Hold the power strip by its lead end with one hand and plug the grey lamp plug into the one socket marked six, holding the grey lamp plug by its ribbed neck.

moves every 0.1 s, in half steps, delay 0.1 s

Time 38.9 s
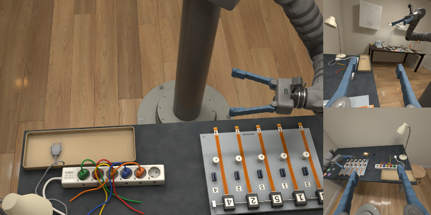C558 R475694460525550417404500471124e405715550 L560742413401507514514501599124e652770477

hold
Le519484499
Le545458499
Le569432495
Le578416491
Le576408488
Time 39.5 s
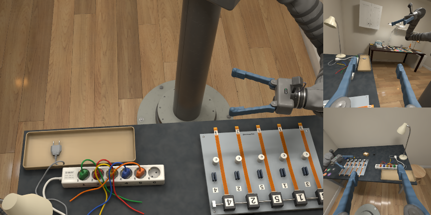C558 R475694460525550417404500471124e405715550 L560742414401507514514501599124e657765476

Le571404484
Le563402482
L500500500500500500460e554402480
R495508496 L496502498493496504460e535434488
R491520489503502501500 L491502494487494509460
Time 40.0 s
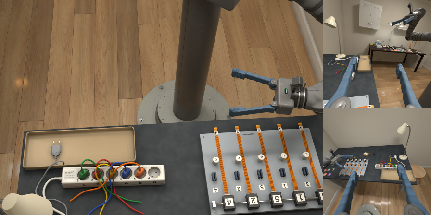C558 R475694460525550417404500471124e405715550 L560742414401507514514502599124e671746473

R478544478508504502500 L481506489481488511500
R468566466514504503500 L472508483479482512460
R458586456517506503500 L463512477481476511460
R452598450518506502500 L458516473484472508460
R448604448519508504500 L454518471487470506460
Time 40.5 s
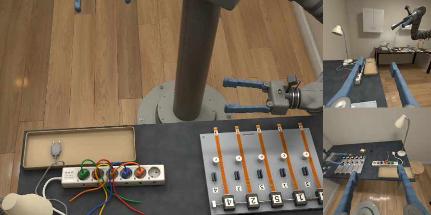C558 R469705454522556420404501474124e405718551 L556743411400501503503515599084e671746475

R447608446519508504500 L453518469489468505500
R447608446519508504500 L452518467493468504460
R447610446521508503500 L452520467497466502481
R446608447521508503500 L450520468500466500500
R447610446521508503500 L450520468504466499500
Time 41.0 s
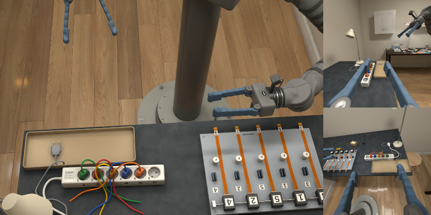C558 R459726443517567428402502478124e407724551 L546747404402498482482520596044e667754477

R447608446521508506500 L449520467506466498500
R446608445521508506500 L449520467509466496500
R446608445521508506500 L448518470513466494500
R447608446519508504500 L449516471517468493500e511348341
R448606448519508504500 L456518470518466491500e486364346
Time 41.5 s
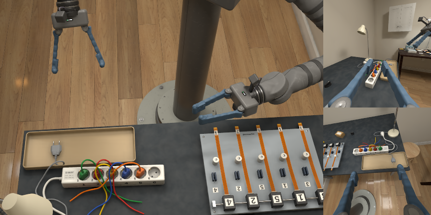C558 R448748432512577438401502484124e409728545 L535751398408501460461515591026e668748467

R449602450519508504500 L465526466520466487500
R449602450519508504500 L468530463524464482500
R448604448519508504500 L467532465527466479500
R447606446518508505500e530524441 L460532469529468476500
R450608447518508505500 L456532474533470473500
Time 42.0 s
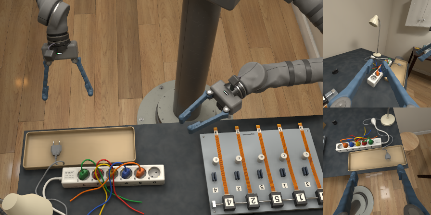C558 R438769422508585449401502489124e413732535 L527755391420515441442506581026e662733443

R458608449519508504500 L457528478534472472500
R467610450519508504500 L459526482534474472500
R480598456517506503500 L467522486534478472500
R489582466512506504500 L474518491533484473500
R496556476509504503500 L484512494526490478500
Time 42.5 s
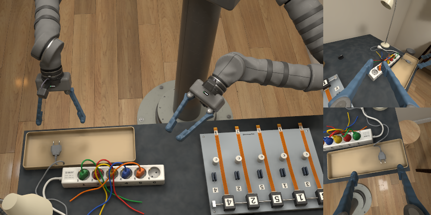C558 R431790412504592460400501493124e421736522 L519760386437542434428501569026e645742432

hold
hold
hold
hold
L500500500
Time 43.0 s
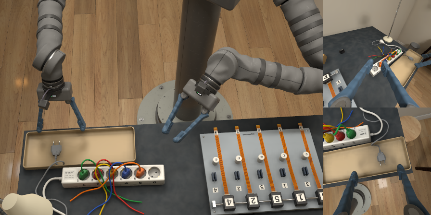C558 R431796410502593463400500495124e424737517 L518761386443553437426500567026e637743427

R500502500
R501508497
R501516494
R501528490
R500540486498500501500
R500548486
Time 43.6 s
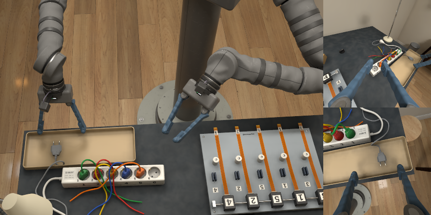C558 R431798408502593463400500495124e425738516 L518761386443553437426500567026e637743427

R499550488498498501500
R501538502
R502522518
R503510529
R503504537
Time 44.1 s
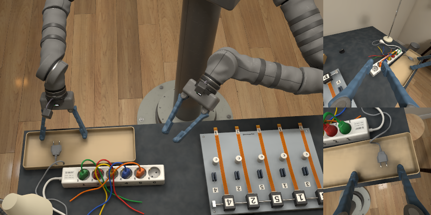C558 R431806408502593462400500494124e428741516 L517761386443553437426500567026e637743427

R504502538
R503500537
R503500529
R502500521
hold
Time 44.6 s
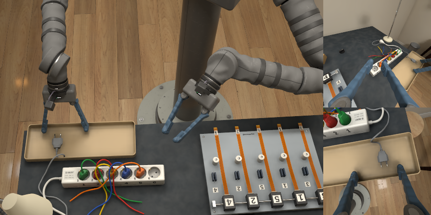C558 R432806415502593462400499494124e424743523 L518761386443553437426500567026e637743427

hold
R499500503
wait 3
R500500500500500500460
R497494495504500499460
R494488487510500501490
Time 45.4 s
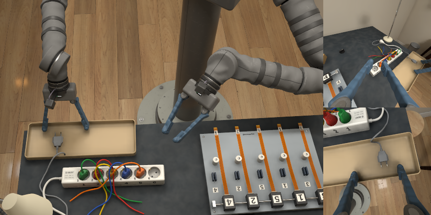C558 R432806416502593462400500494124e423743524 L518761386443553437426500567026e637743427

R487482477520500501490
R483482468530500502460
R479486461537500502460
R475492456540498502460
R479500461536498503460
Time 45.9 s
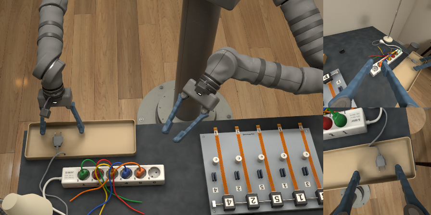C558 R430804413502596473400500494112e428735511 L517761386443553437426500567026e637743427

R484508472528500503467
R490516485
R496524493
R496524498
R499520498501500502500
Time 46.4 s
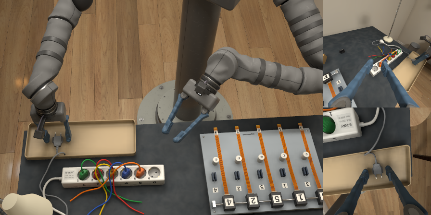C558 R426806406501600493400501493048e446726491 L517761386443553437426500567026e637743427

R500512500
R500510500
hold
hold
hold
R500506500500500500490
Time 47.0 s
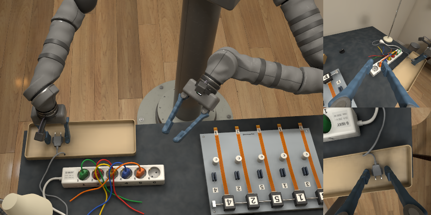C558 R426807406500600494400500494048e448726489 L518761386443553437426500567026e637743427

R500504500500500500490
R500504500500500500490
R500506500499500498490
R500504500499500498490
R500504500499500498490
R500504500500500500490
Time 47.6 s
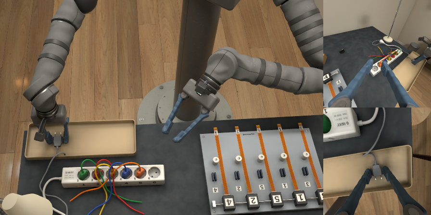C558 R426807406501600494400500494038e448726489 L518761386443553437426500567026e637743427

R501504502500500500490
R501504502500500500490
R501504502500500500490
hold
hold
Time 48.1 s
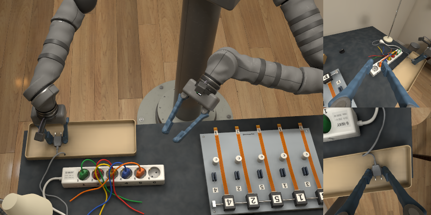C558 R426807406500600494400500493034e448726489 L518761386443553437426500567026e637743427

R502494499497498499500
R502482499495498496500
R505458497489496495500
R507434496486494493500
R514418493481492489500e431496556
R521412488477490487500
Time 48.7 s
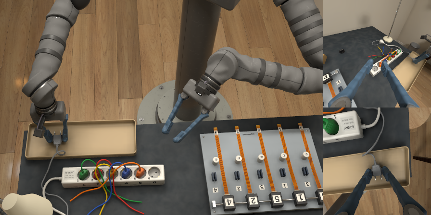C558 R427802406502599490400501492034e441726494 L518761386443553437426500567026e637743427

R533414478473488485500
R544418468470486484500
R560422457467484483500
R570426450464484483500
R579430445461482481500
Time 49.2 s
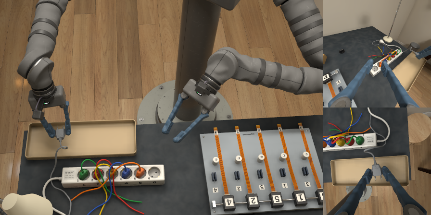C558 R432787402512596475402508484034e431726502 L518761386443553437426500567026e637743427

R579430442459482482500
R579432442458482480500
R582432443458484480500
R583436444459484479500e520544501
R585442448458482480500
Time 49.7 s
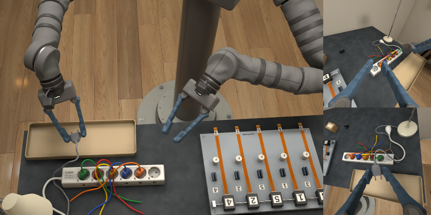C558 R449772390529582451406514468034e431731505 L517761386443553437426500567026e637743427

R586452452458482480500
R586464457458482480500
R588476463458482480500
R593486467458482480500
R595496473456482481500
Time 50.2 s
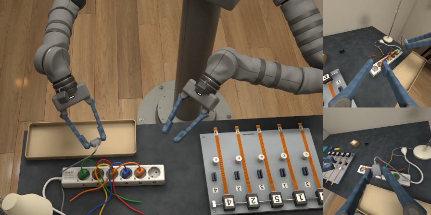C558 R465764381544564437412515454034e437740504 L517761386443553437426500567026e637743427

R597506476455482480500
R596516481457482478500
R595524484457482478500
R596528486458482480500
R596530486458484480500e596556489
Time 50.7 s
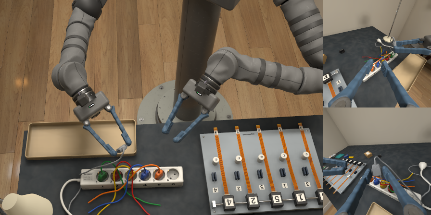C558 R486764376562534429422511438034e449754505 L518761386443553437426500567026e637743427

R595528487458484480500
R592526489461484481500
R574520492468488485500
R553514493476490490500
R531508496
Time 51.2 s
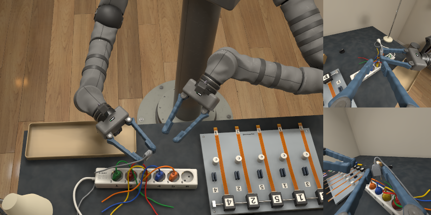C558 R502769374572508431430504428034e467762502 L517761386443553437426500567026e637743427

hold
hold
hold
hold
R495502511500502500500
R488502522
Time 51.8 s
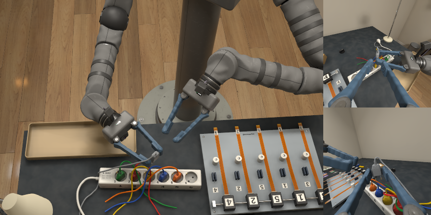C558 R508771373574500433433500426034e470761500 L517761386443553437426500567026e637743427

R475506546500504500500
R463506563498506501500
R457510579500508500500
R452510587499508498500
R449512589499510498500
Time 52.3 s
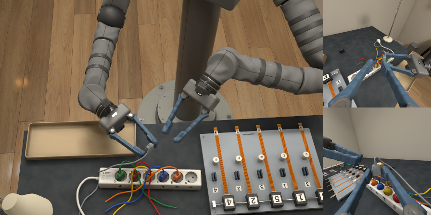C558 R503772380572501431431500428034e466769511 L518761386443553437426500567026e637743427

R446512589499510498500e481550602
R444516588499510498500
R441520585499510498500
R436524581500512500500
R434526578500512500500
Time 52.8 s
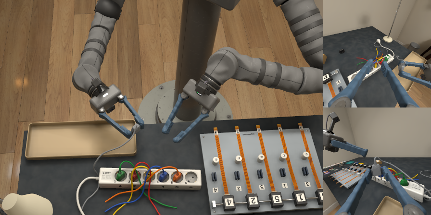C558 R493774398567500425425500433034e461779531 L518761386443553437426500567026e637743427

R432528574498512501500
R431530573498514501500
R431530570497514499500
R435530565499514498500e505514572
R446526553500510500500e506510556
